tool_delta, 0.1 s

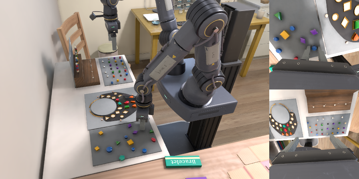R -117 463 1012, 0 100 0, -26 0 97, 110. L 38 677 628, 0 100 0, 13 0 99, 26. Camera 1497, 0 61 79, 100 0 0

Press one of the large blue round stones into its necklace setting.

R500500500 L501499501500500500474
